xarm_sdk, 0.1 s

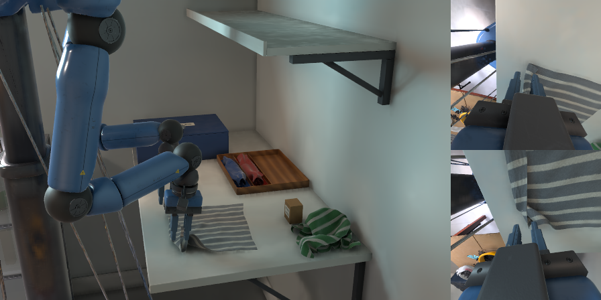R 244 -125 52, -13 1 -99, 99 -8 -13, 24. L 250 100 49, -11 1 -99, 99 -8 -11, 24. Base. Camera 38 -1222 709, 28 89 -35, 95 -30 -1
right.set_servo_cartesian([244.5, -125.0, 52.3, -172.5, 0.0, 85.5])
right.set_gripper_position(219)
left.set_servo_cartesian([250.3, 99.9, 49.2, -173.7, -0.1, 85.6])
left.set_gripper_position(219)
base.move(0.0, 0.0, 0.0)

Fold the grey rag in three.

right.set_servo_cartesian([253.5, -126.5, 71.6, -175.2, 0.1, 85.5])
right.set_gripper_position(246)
left.set_servo_cartesian([257.9, 99.4, 68.1, -175.7, -0.3, 85.6])
left.set_gripper_position(246)
base.move(0.0, -0.1, 0.0)
